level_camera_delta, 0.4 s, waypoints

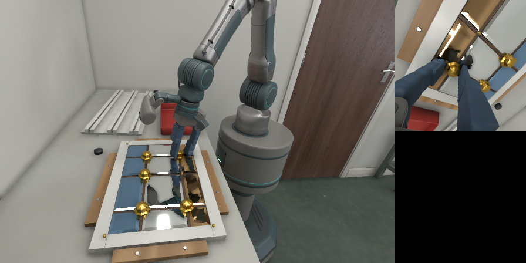R -38 371 536, -18 98 -9, -86 -20 -47, 34. Base. Camera 405, 4 48 88, 100 -8 0

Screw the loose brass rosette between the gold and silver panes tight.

R508500493501407500500 B500500500
